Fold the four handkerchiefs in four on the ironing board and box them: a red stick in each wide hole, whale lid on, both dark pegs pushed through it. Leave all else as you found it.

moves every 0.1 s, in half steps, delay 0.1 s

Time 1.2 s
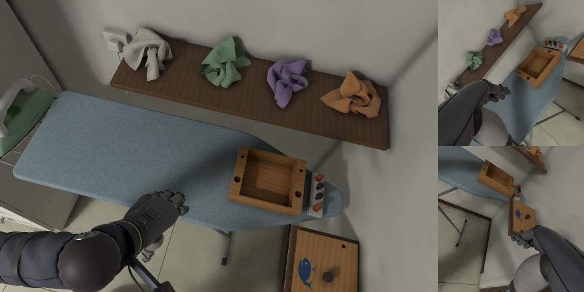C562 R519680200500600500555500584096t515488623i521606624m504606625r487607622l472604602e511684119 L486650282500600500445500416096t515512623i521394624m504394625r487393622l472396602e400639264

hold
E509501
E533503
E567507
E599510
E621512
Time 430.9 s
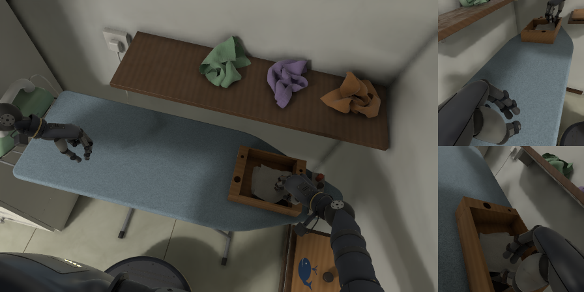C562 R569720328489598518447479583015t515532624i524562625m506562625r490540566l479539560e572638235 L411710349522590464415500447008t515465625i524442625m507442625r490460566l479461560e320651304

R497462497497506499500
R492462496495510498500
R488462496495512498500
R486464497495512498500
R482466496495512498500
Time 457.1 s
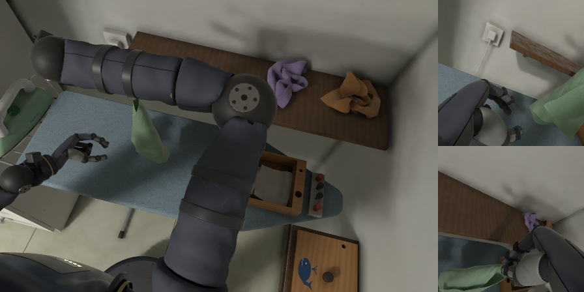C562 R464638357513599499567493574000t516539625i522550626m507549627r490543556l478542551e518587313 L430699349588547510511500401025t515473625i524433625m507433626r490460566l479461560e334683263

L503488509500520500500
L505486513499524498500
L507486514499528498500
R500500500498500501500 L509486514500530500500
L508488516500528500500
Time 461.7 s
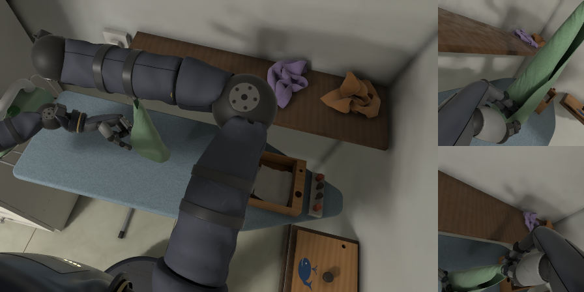C562 R464638357512599498567493574000t516539625i522550626m507549627r490543556l478542551e518587313 L451693353568544441434500424002t515463625i524445626m507445626r490460566l479461560e340665314

Lt500495500i500507499m500506500
Lt500494499m500506499
Lt500493499
Lt501493498i498504499m499505498
Lt501483494i497508497m498509495r500499498l500500498
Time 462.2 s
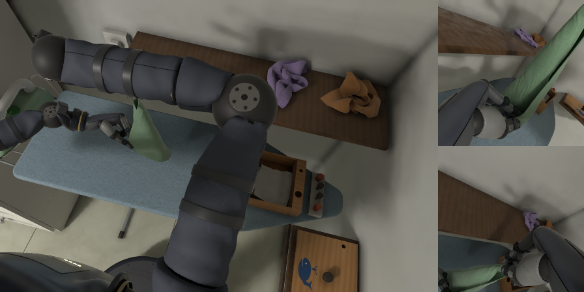C562 R464638357512599498567493574000t516539625i522550626m507549627r490543556l478542551e518587313 L451693353568544441434500424000t515461626i525450626m507450627r490460566l479461560e340665315

Lt502475490i495512495m498513493r500500497
Lt503473488i495514494m498513492l501500497
Lm499512493r500500497
Lr500500497l501499498
Ll501500498
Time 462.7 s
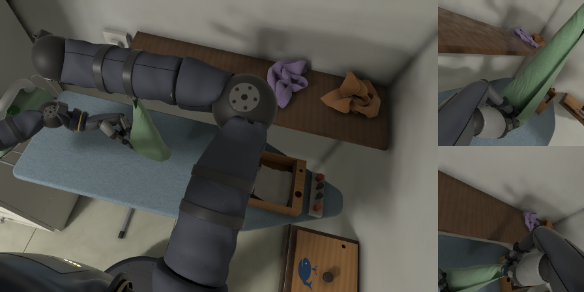C562 R464639357512599498567493574000t516539625i522550626m507549627r490543556l478542551e518587313 L451693353568544441434500424000t514459625i521450626m506453625r490460562l479461557e340665315

Lr500500497l500500498
Ll500500498
Lr500499497l500500498
Lr500499497l500499498
Ll500499498
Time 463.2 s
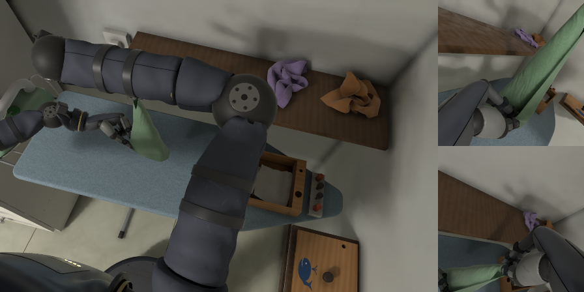C562 R464639357512599498567493574000t516539625i522550626m507549627r490543556l478542551e518587313 L451693353568544441434500424000t514459625i521450625m507453625r490459559l479460553e340665315

Lr500499498l500499498
hold
Lr499499499l500499499
Lr499498499
hold
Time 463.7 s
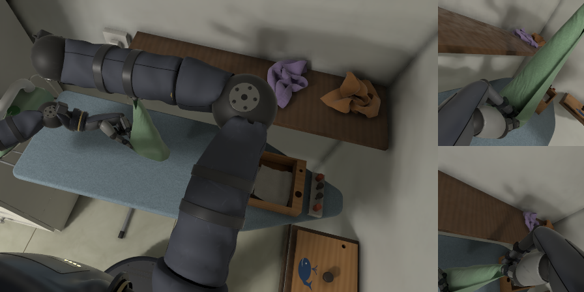C562 R464639357512599498567493574000t516539625i522550626m507549627r490543556l478542551e518587313 L451693353568544441434500424000t514459625i521450625m507453625r490458556l478458551e340665315

hold
R501500497 L491492499503500503500
R505502496503498501500e508488493 L482486498504498505500
R509506495503498503500e513484489 L474480499507498506500
R510508492504498505500e517486487 L470474499510498509500
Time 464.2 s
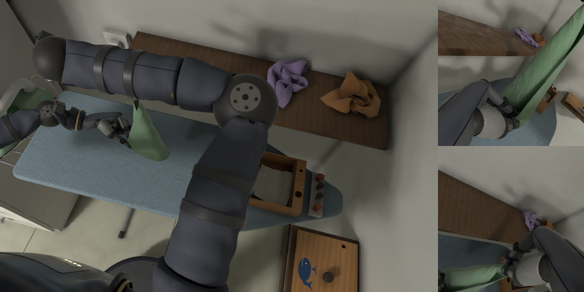C562 R465639357512599499567493574000t516539625i522550626m507549627r490543556l478542551e519585312 L449691353567547442435499424000t514459625i521450625m507453625r490457556l478458551e336662314

R510510492504496505500e519488487 L467468502511498511500
R512512493506496504500e521490488 L465466503509498512500
R514514493507496506500e523492487 L466466500509498514500
R516516492505494507500e527494486 L466464500511500513500
R518518491505494507500e531502486 L467462502512500515500
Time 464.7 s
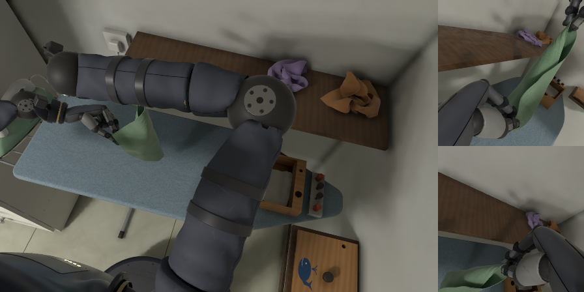C562 R468643355507600504564492576000t516539625i522550626m507549627r490543556l478542551e525583309 L439683354562559449437500423000t514459625i521450626m507453625r490457556l478458551e327651314

R520520490505494507500e536510487 L467460502512498515500
R520522490505494509500e537514486 L468460501512498515500
R520524490505492509500 L471458502513498517500
R519526493505492507500 L475458501513498517500
R517528494505492509500 L481456501513498517500
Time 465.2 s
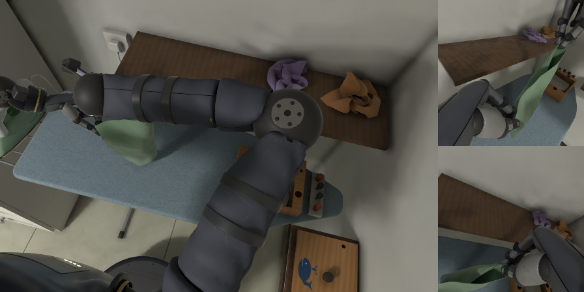C562 R473648353499600509560493580000t516539625i522550626m507549627r490543556l478542551e535587305 L430673355554573458438500421000t514459625i521450626m507453625r490457556l478458551e321640313

R514530493508492510500e540536487 L487454500513498517500
R512534491507490512500 L494452500515500518500
R509536490507490512500 L497450499516500520500e504468518
R507540491507490514500 L499446498517500522500
R505542490507488514500 L499448498517500522500
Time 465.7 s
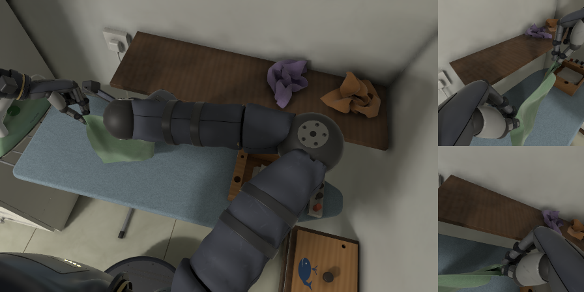C562 R476658351488598515553494584000t516539625i522550625m507549627r490543556l478542551e545597301 L427660355540586470439500420000t514459625i521450626m507453625r490457556l478458551e321632317

R502544489507488514500 L501452497514500520500
R498544490506490517500 L505456496513502517500
R493544494506490517500 L507460497510502515500
R488544496506492517500 L514464497509500514500
R483544496506492517500e512540491 L518466496509500512500
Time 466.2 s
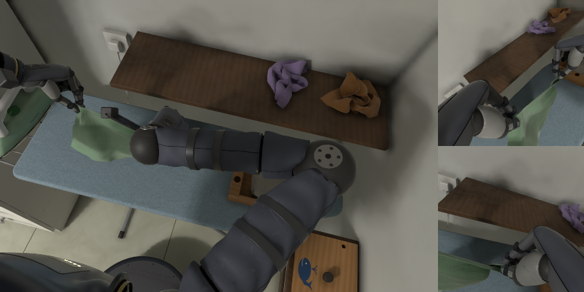C562 R474669349471594519545495589000t517539625i522550626m507547626r490543556l478542551e553609297 L428648355525595481439500421000t515459625i521449626m507453625r490457556l478458551e327627324

R484540497506494515500e507534495 L519472495508500510500e528482528
R482534498504494511500 L519476495507500508500
R485526499503496509500 L515482494507500506500
R489520500502498506500 L511490496
R494512500501498502500 L506494498501502502500
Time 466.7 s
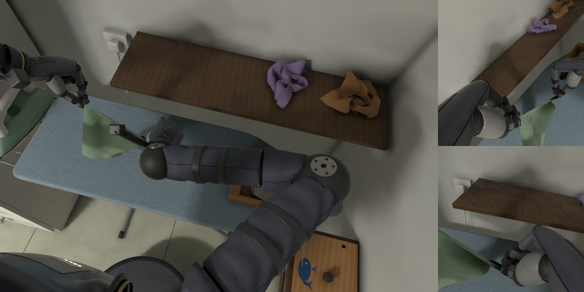C562 R468677348459589521541497591000t517539625i522550626m507547626r490543556l478542551e554616296 L432643354517598488439500421000t518459625i521447626m506457623r490457556l478458551e334623330

R498506501
hold
hold
hold
hold
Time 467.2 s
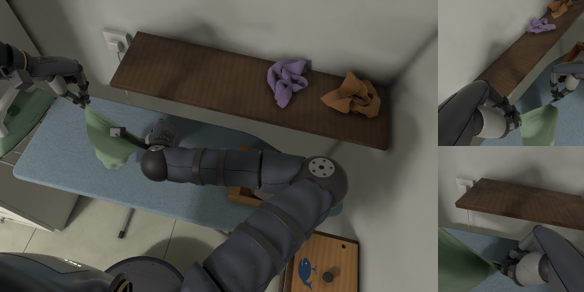C562 R468678348458588521540497592000t517539625i522550626m507547626r490543556l478542551e554617296 L433642354516598488439500421000t518459625i521448626m506457623r490457556l478458551e334623331

hold
hold
hold
hold
hold
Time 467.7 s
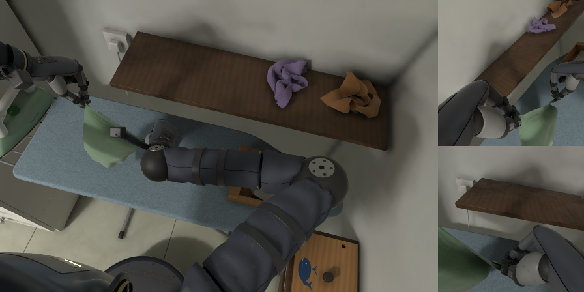C562 R468678348458588521540497592000t517539625i522550626m507547626r490543556l478542551e554617296 L433642354516598488439500421000t518459625i521448626m506457623r490457556l478458551e334623331

hold
hold
hold
hold
hold
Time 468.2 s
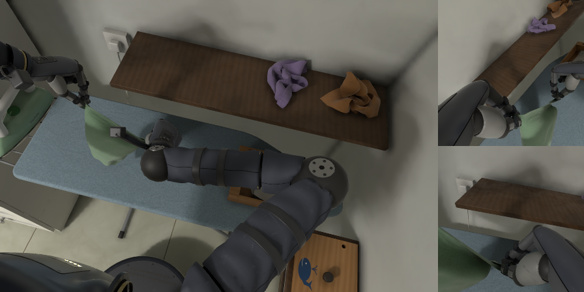C562 R468678348458588521540497592000t517539625i522550626m507547626r490543556l478542551e554617296 L433642354516598488439500421000t518459625i521448626m506457623r490457556l478458551e334623331

hold
hold
Lm499506496
hold
hold
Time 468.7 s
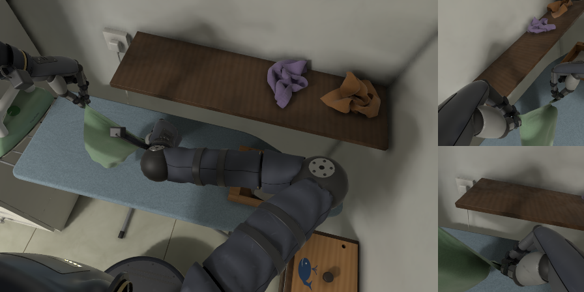C562 R468678348458588521540497592000t517539625i522550626m507547626r490543556l478542551e554617296 L433642354516598488439500421000t518460625i521448626m505458623r490457556l478458551e334623331

hold
hold
hold
hold
hold
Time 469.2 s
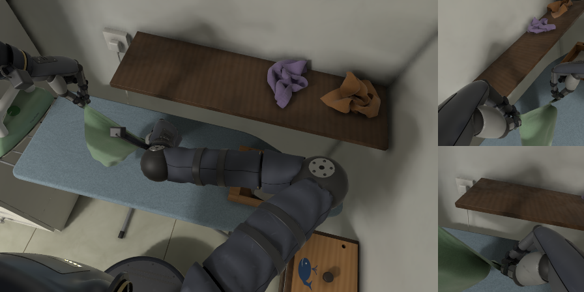C562 R468678348458588521540497592000t517539625i522550626m507547626r490543556l478542551e554617296 L433642354516598488439500421000t518459625i521447626m505458622r490457556l478458551e334623331

hold
hold
hold
hold
R501508502501498504500t501525489m498489493
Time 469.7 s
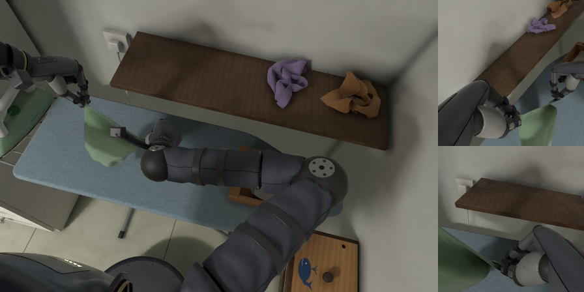C562 R468678348458588521540497592000t517539625i522550626m507547626r490543556l478542551e554617296 L433642354516598488439500421000t518459625i521447626m505458622r490457556l478458551e334623331

R501516502503498507500t500515494i500495498m499497496r500499502l501499502
R501524502504496511500t499499498i502508500m500510499r500499504l501497504
R501530502505494513500t498488499i502515500m500518499r500498508l500499505
R503534501504492518500t497485500i501517500m500518500r500499505l500499504
R503532501506490521500t498486500i500512499e520534467
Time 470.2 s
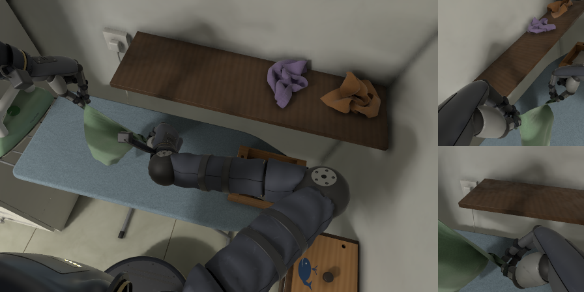C562 R467684349449583522536498593010t516535624i524560626m506560625r490541562l478540555e557624291 L433642354516598488439500421000t518459625i521447626m505459622r490457556l478458551e334623331

R502530499506488521500t499495500i500504499m500504500r500500502l500500502
R504528499504488522500l500500502
R505528496504488522500i500499500r500500502 Lt500477490
R509526495506488521500r500500502
R511524494504488522500l501500501
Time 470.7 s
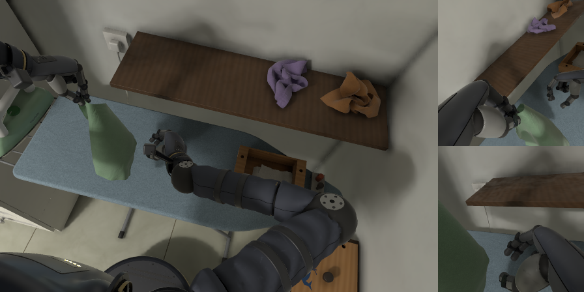C562 R467691348431570519526500597026t515526624i524567625m506567625r490541565l478540558e563634280 L433642354516598488439500421000t518456624i521446627m505460621r490457556l478458551e334623331

R511522494504488522500
R511518494505488519500 L500500500500498500500
R510516492504490516500l500499501
R508510493502494512500
R507506495502496510500
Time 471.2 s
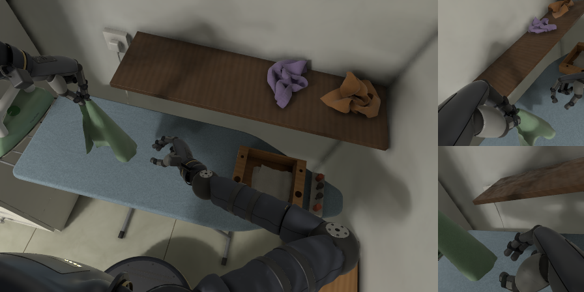C562 R470696346418556513515500599026t515526624i524567625m506567625r490541566l479539559e565642270 L433642354516598488439500420000t518456624i521446627m505460621r490457556l478458551e334623331

R503502497
R502502499
hold
hold
hold
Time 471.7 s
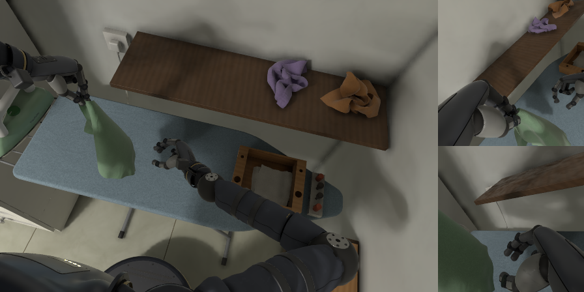C562 R470697346416553512514500599026t515526624i524567625m506567625r490541566l479539560e565644269 L433642354516598488439500421000t518456624i521446627m505460621r490457556l478458551e334623331

hold
hold
hold
hold
hold
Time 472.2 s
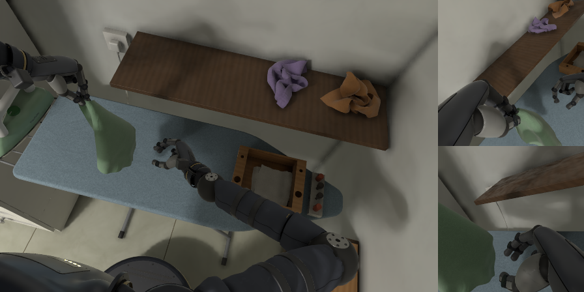C562 R470697346416553512514500599026t515526624i524567625m506567625r490541566l479539560e565644269 L433642354516598488439500421000t518456624i521446627m505460621r490457556l478458551e334623331

hold
hold
hold
hold
hold
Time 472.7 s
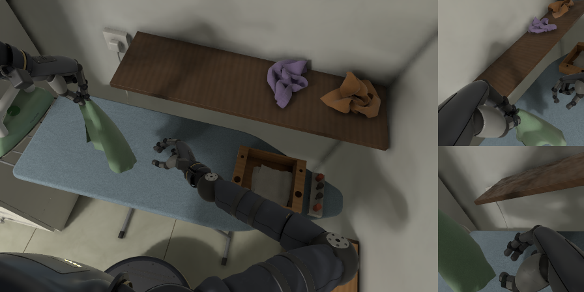C562 R470697346416553512514500599026t515526624i524567625m506567625r490541566l479539560e565644269 L433642354516598488439500421000t518456624i521446627m505460621r490457556l478458551e334623331

hold
hold
hold
hold
hold
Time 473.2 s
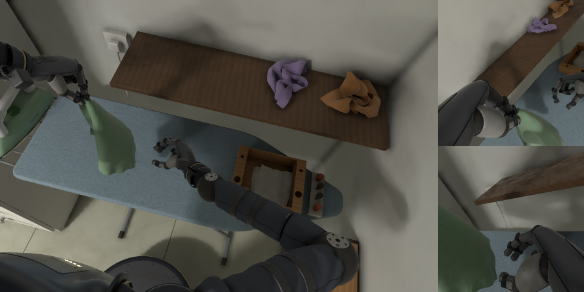C562 R470697346416553512514500599026t515526624i524567625m506567625r490541566l479539560e565644269 L433642354516598488439500421000t518456624i521446627m505460621r490457556l478458551e334623331

hold
hold
hold
hold
hold
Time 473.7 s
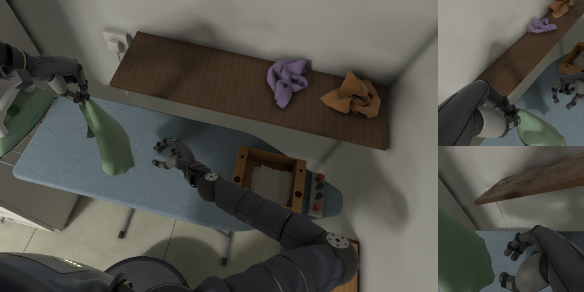C562 R470697346416553512514500599026t515526624i524567625m506567625r490541566l479539560e565644269 L433642354516598488439500421000t518456624i521446627m505460621r490457556l478458551e334623331

hold
hold
hold
hold
hold
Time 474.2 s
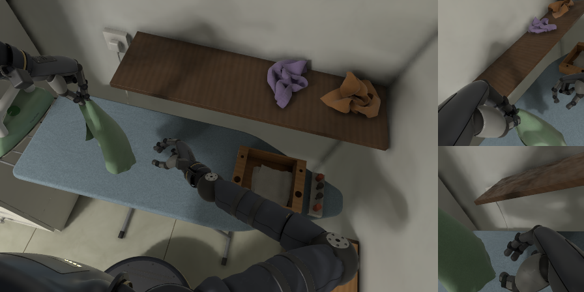C562 R470697346416553512514500599026t515526624i524567625m506567625r490541566l479539560e565644269 L433642354516598488439500421000t518456624i521446627m505460621r490457556l478458551e334623331

hold
hold
hold
hold
hold
